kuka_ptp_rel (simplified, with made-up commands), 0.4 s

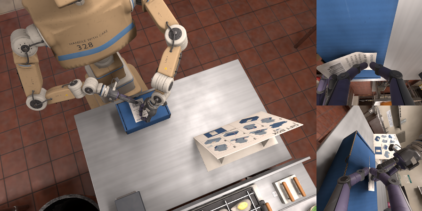R joints 26 27 -74 120 15 -41 55, 378 29 935, 65 69 -34, 52 -7 85, 0, tips 0 -7 145, 0 8 146. L joints 92 7 -104 63 -57 23 -35, 460 24 916, -5 -43 -90, 99 -13 0, 3, tips 0 9 145, 0 -11 146. Torso joints 517. Base. Camera 782 -81 2081, -27 17 -95, 50 87 1

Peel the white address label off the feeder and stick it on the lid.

R: PTP_REL {A1 -0.35, A2 -0.18, A3 -0.10, A4 0.43, A5 0.52, A6 -0.40, A7 -0.71}
R: GRIP(21.7)
R: SET_thumb({thumb_x 0.0, thumb_y -13.9, thumb_z 1.0})
R: SET_index({index_x 0.0, index_y 8.4, index_z 0.2})
L: PTP_REL {A1 0.01, A2 -0.07, A3 -0.05, A4 -0.16, A5 -0.01, A6 0.11, A7 -0.06}
L: GRIP(7.4)
L: SET_thumb({thumb_x 0.0, thumb_y 1.6, thumb_z 1.9})
